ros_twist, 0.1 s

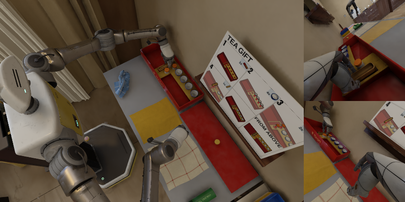R 540 -307 183, 16 6 -98, 92 34 17, 35, tips 13 16 134, 16 86 136, 7 47 80, -11 43 71. L 760 173 52, 0 -12 -99, -1 99 -12, 14, tips 15 -30 134, 16 -72 135, 7 -48 67, -12 -47 60. Base. Camera 364 -469 1169, 14 37 -92, 88 -48 -6

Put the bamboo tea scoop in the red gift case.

right_twist: {linear: {x: 0.000, y: 0.000, z: 0.000}, angular: {x: 0.00, y: 0.00, z: 0.00}}
right_gripper: {position: 0.035}
right_thumb: {thumb_x: 0.000, thumb_y: 0.000, thumb_z: 0.000}
right_index: {index_x: 0.000, index_y: 0.000, index_z: 0.000}
right_middle: {middle_x: 0.000, middle_y: 0.000, middle_z: 0.000}
right_ring: {ring_x: 0.000, ring_y: 0.000, ring_z: 0.000}
left_twist: {linear: {x: 0.000, y: 0.000, z: 0.000}, angular: {x: 0.00, y: 0.00, z: 0.00}}
left_gripper: {position: 0.020}
left_thumb: {thumb_x: -0.005, thumb_y: 0.015, thumb_z: 0.000}
left_index: {index_x: 0.000, index_y: -0.011, index_z: -0.001}
left_middle: {middle_x: 0.000, middle_y: 0.000, middle_z: 0.000}
left_ring: {ring_x: 0.000, ring_y: 0.000, ring_z: 0.000}
cmd_vel: {linear: {x: 0.000, y: 0.000}, angular: {z: 0.00}}
